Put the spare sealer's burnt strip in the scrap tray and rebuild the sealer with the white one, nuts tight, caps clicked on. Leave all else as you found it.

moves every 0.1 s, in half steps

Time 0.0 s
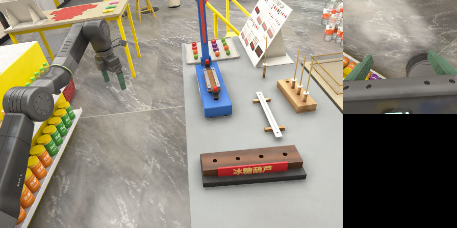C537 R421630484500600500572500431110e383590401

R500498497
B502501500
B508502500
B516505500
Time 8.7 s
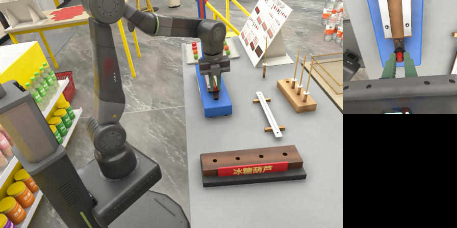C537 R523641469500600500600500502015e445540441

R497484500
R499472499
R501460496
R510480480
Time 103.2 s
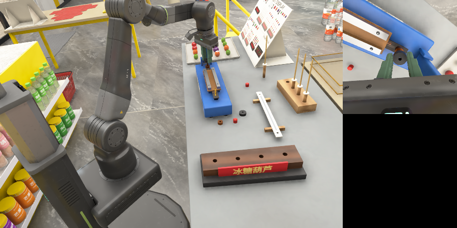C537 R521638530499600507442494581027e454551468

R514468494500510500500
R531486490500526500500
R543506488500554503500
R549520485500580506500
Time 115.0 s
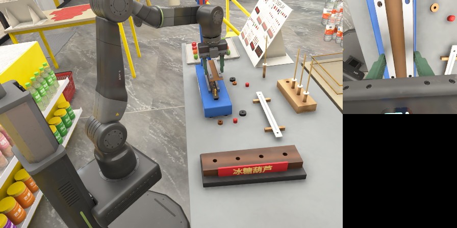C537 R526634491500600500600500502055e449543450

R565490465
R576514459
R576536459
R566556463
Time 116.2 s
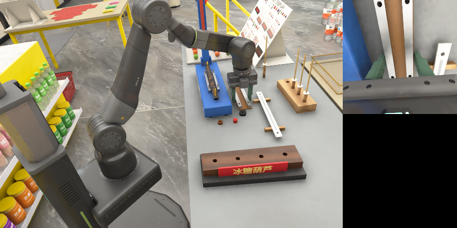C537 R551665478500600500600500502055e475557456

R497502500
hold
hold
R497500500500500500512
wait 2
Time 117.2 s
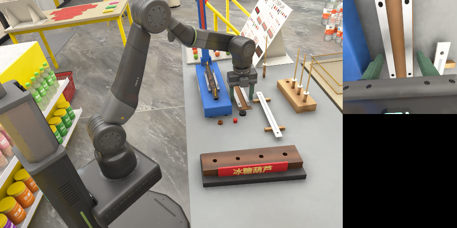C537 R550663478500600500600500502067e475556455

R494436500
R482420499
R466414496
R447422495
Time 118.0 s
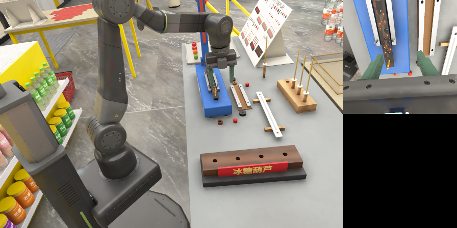C537 R528640476500600500600500502067e451542446

R447536495
R472544498
R489536498
R496522499
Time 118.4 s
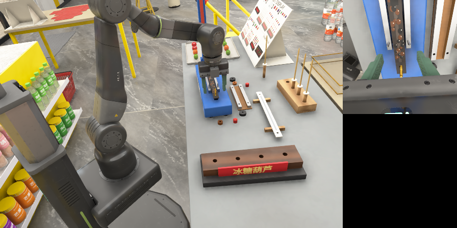C537 R522648475500600500600500502067e448542445

hold
hold
R500498500
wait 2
R499498499500500500460
R499498499500500500460
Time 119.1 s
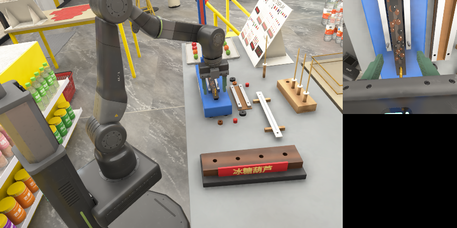C537 R523649475500600500600500502067e449542446

R499500499500500500460
hold
R497498500500500500460
R497498500500500500463
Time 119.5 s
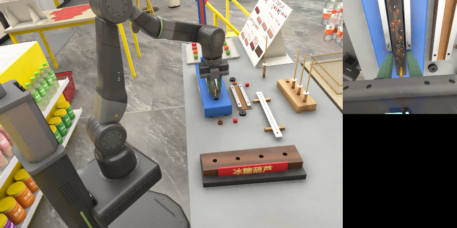C537 R522649475500600500600500502027e449542446

hold
hold
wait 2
R499496499
R500486500
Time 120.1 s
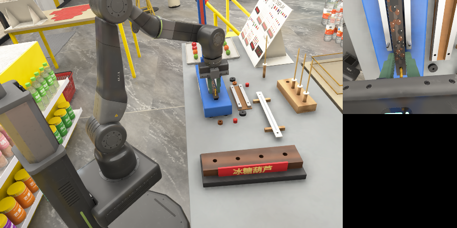C537 R522648475500600500600500502021e449542446

R500472500
R499460499
R499452499
R499446499
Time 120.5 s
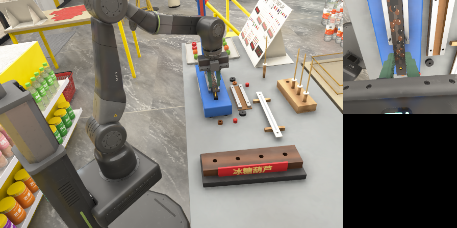C537 R523639475500600500600500503021e446541444

R497448497
R498462485
R497478465
R494488435500504500500
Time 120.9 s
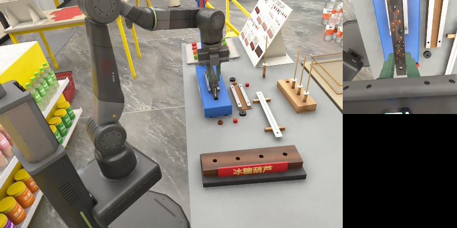C537 R522632470500600500600500502021e443539440

R493494410500510500500
R491498394501516499500
R491502391500520500500
R491504391500526500500
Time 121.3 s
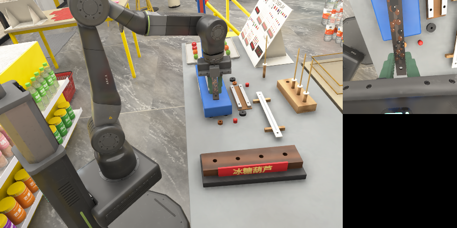C537 R521632447500600501599500489021e437537433

R493504393499528499500
R491506391497530500500
R491506391499530501500
R493508393500530500500
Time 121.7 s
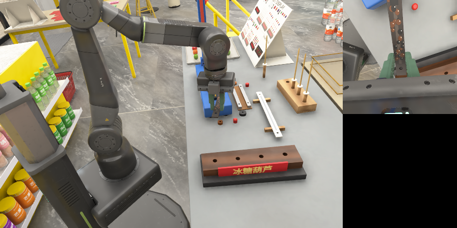C537 R519634424500600501594501467021e435537428

R493508393499530499500
R493508393497530500500
R493508393499530501500
R494508391500532500500
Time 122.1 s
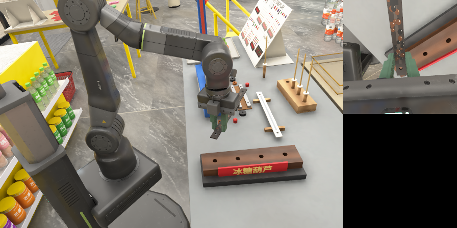C537 R518636400500600501585501447021e437537424

R494508391499532499500
R493510393497530500500
R493510393497530500500
R493510393500530500500
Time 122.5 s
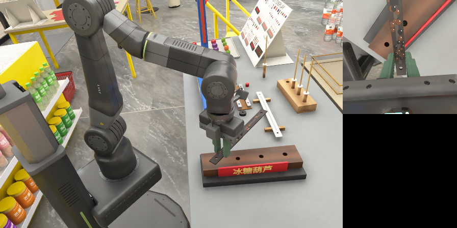C537 R516638377500600500570500429021e442538418

R493510393500530500500
R493512393497530500500
R493512393497530500500
R493512393499530499500
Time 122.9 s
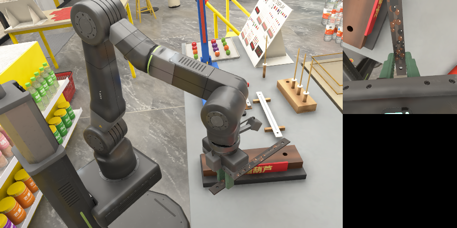C537 R515641353500600500552500415021e450541408

R494512394500530500500
R493512396500530500500
R494512394499530499500
R491512394497530500500
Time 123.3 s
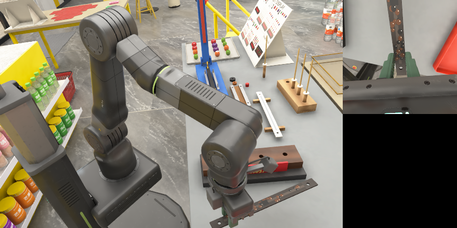C537 R513644330500600501531500405021e457547396

R491514394499530501500
R493514396500530500500
R493514396499528499500
R493516396499526499500
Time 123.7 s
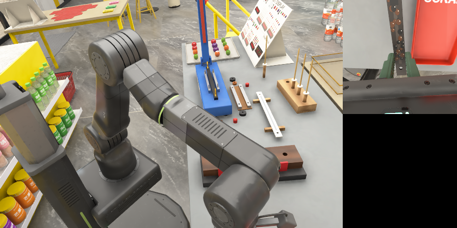C537 R512647306500600501510501400021e463555381

R494518397499522499500
R494520400499516499500
R493520410497510500500
R494520435
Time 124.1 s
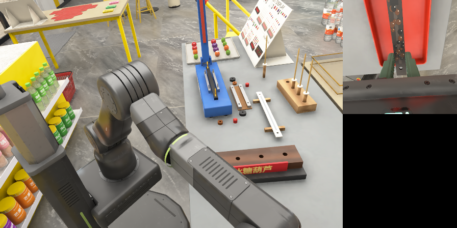C537 R510652285500600500499500400021e467567365

R498516463
R499506486500500500500
R499500499
hold
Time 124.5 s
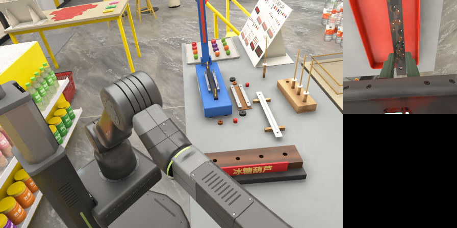C537 R510653282500600500499500400021e468571361

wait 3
R502498504
R503498506
hold
hold
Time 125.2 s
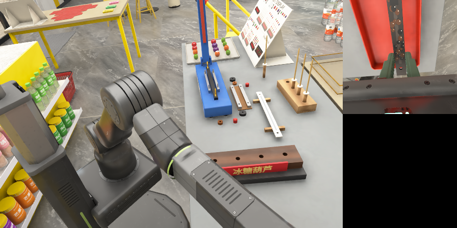C537 R510653282500600500499500400021e468571362

hold
R510500507
R523506513
R536516520
R539526520
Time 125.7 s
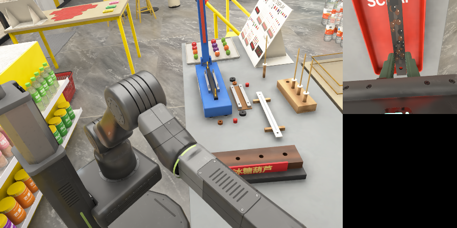C537 R515655284500600500499500400021e471572362

R528534514
R510540507
R503532503
R500520503
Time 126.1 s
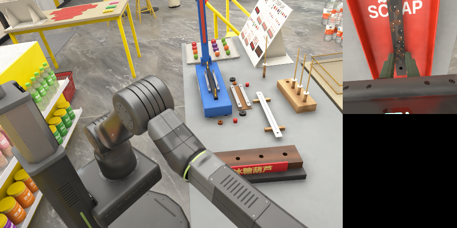C537 R519663286499600500499500400021e474575362

hold
R499500501
hold
hold
R500500503500500500513
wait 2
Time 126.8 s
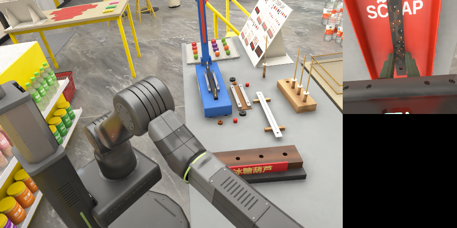C537 R519664286500600500499500400021e474576361

hold
hold
hold
R500496503
R500484503
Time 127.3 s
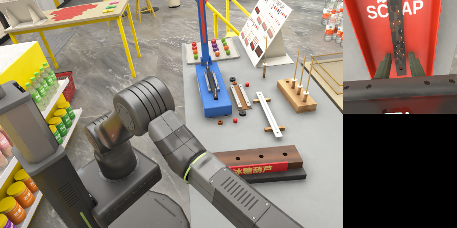C537 R519664286500600500499500400034e474576362

R502468510499498499500
R510452531499494499500
R519442556500490500500
R527446577500482500500
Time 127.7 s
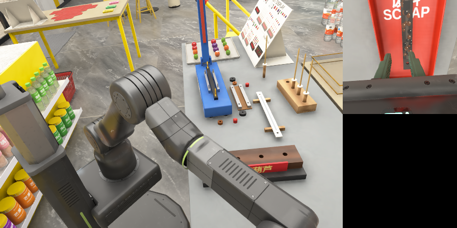C537 R520657290500600500502500400034e473570367

R532456589500474500500
R535466595500470500500
R535472598500466500500
R535476598500464500500
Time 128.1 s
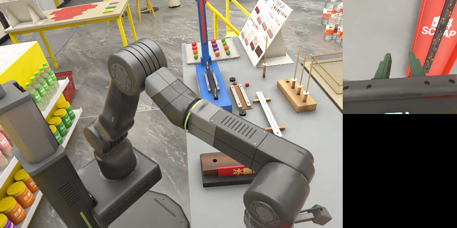C537 R528648312500600500525500403034e472561380

R535480598501464501500
R535484598501466501500
R537486599500466500500
R535486600500464500500
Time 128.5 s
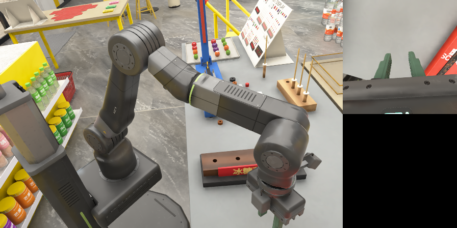C537 R536644333500600500550500413034e472555392

R534488599500464500500
R535490598501464499500
R537492599501464499500
R537494599500464500500
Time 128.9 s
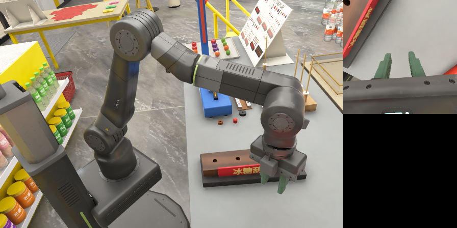C537 R544642354500600500572500430034e471552403

R534496599500466500500
R534496599503466500500
R534496599503464500500
R537500599500464500500
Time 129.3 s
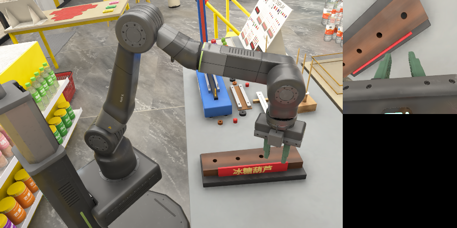C537 R552641376500600500588500452034e473551412

R537502599500466500500
R535502598501466499500
R535504598501464499500
R534506599500464500500
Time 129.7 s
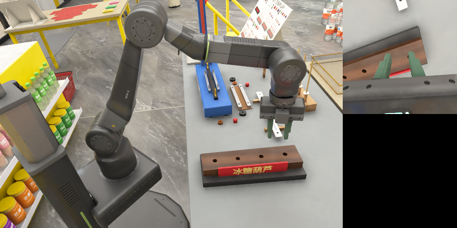C537 R561642397500600500597500477034e476552420

R534510599500468500500
R534512596501474499500
R532518592501480499500
R526526573501488499500
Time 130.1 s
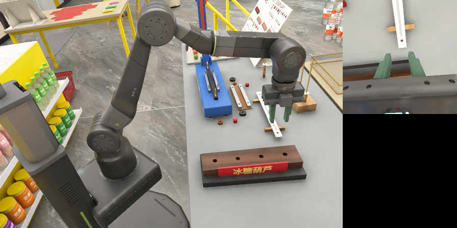C537 R568645418500600500600500497034e482556429

R516532550500494500500
R507532525
R500528508
R499514499
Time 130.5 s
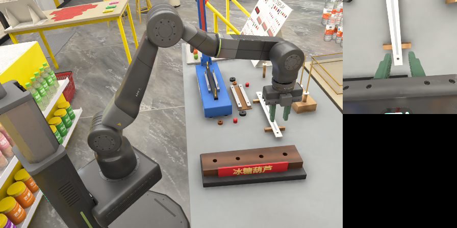C537 R571653425500600500600500500034e485559432

hold
R497498500
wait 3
R496498499
R494498497
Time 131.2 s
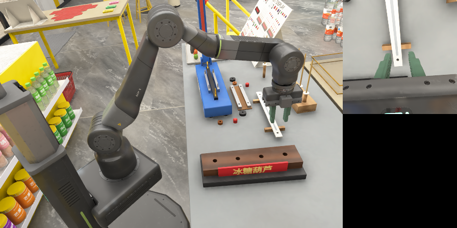C537 R571653425500600500600500500034e486559432

hold
hold
hold
R496504499
R494514500
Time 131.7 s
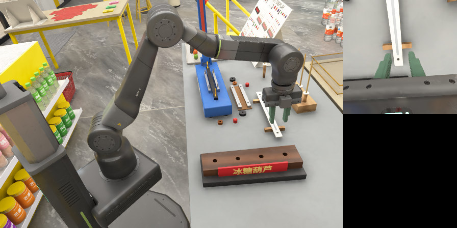C537 R571654425500600500600500500034e485559432

R492528503
R492536506500502500500
R492530503
R496520502
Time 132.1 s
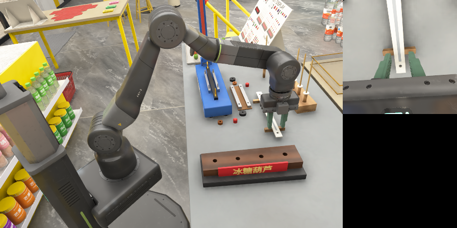C537 R569660426499600500600501499034e487560433

R496508502
R497502500
hold
hold
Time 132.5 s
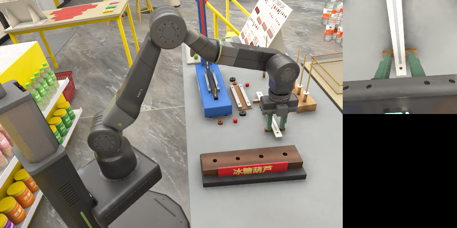C537 R569662426500600500600500499034e487560433

R497498500501500499466
hold
hold
hold
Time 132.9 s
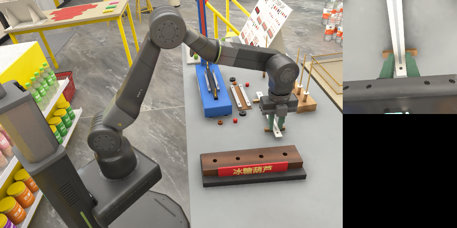C537 R569662426500600500600500499021e487560433

R497496500
R497488500
R496476502
R493456507
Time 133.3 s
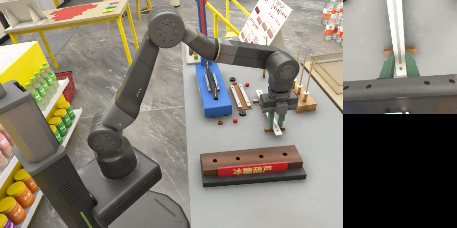C537 R569659426500600500600500499021e486559433

R486438515
R470428532500498500500
R455430551
R445438566
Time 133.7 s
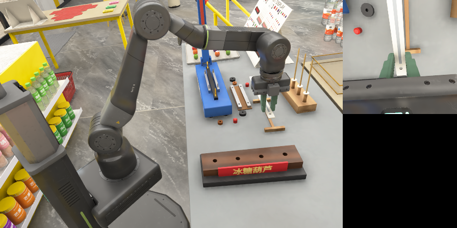C537 R562644435500600500600500500021e477553435

R439450572
R435460576500498500500
R434468578
R433476579501498501500
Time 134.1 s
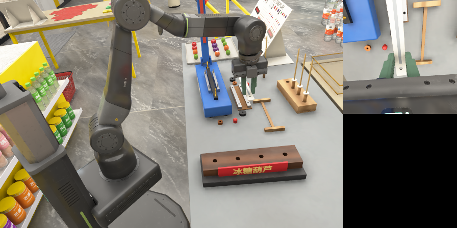C537 R549636451501600499600499501021e463546439

R433482582501498501500
R433488582501498501500
R433492579
R441500568
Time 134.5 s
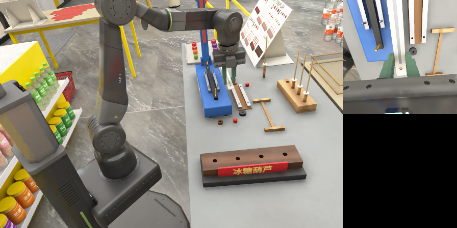C537 R534634469500600500600500502021e453542443

R453508554500498500500
R470512535
R484514518
R495508506
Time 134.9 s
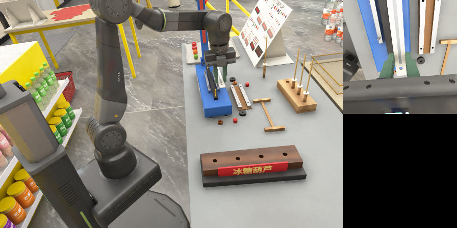C537 R529637475500600499600500503021e450542445

hold
R497498500
hold
R496498499
R487500499
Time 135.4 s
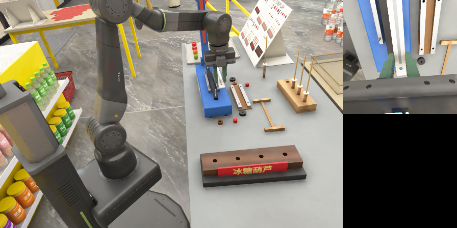C537 R529637476500600499600500503021e449542445

R476500500
R469500498
R470504497
R480508498
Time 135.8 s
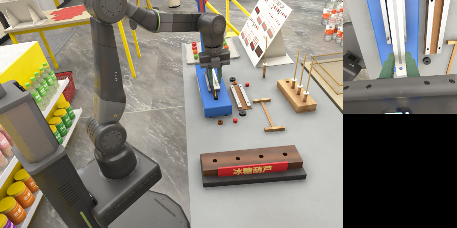C537 R523638475500600499600500503021e446540443

R492510500
R499510501
R500512500
R499518499
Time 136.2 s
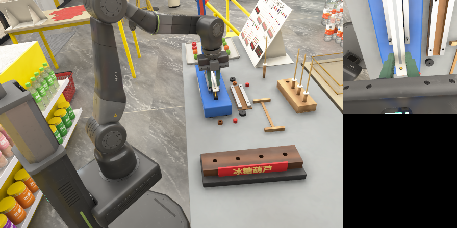C537 R522641476500600499600500503021e446541444

R499524499
R499526499
R499526499
R497522500
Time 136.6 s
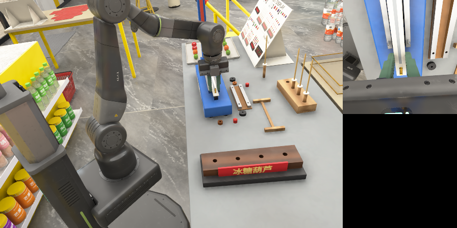C537 R522646475500600499600500503021e448541445

R497516500
hold
R499500499
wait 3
R499500499
R500500500
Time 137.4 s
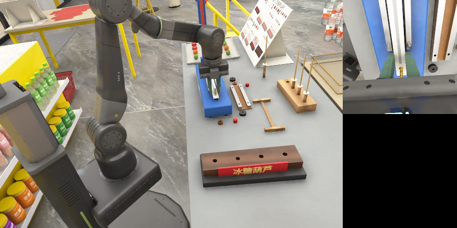C537 R522649475500600500600500503021e449542446

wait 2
R499500499
hold
R499500499500500500540
R499500499500500500540
R499500499500500500540
R499500499500500500540
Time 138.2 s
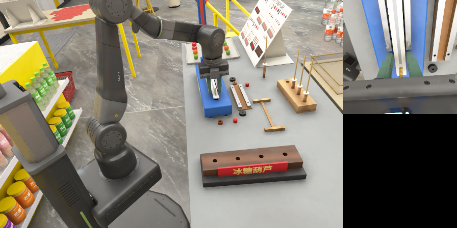C537 R522649475500600500600500503038e449542446

R499500499500500500540
hold
hold
hold
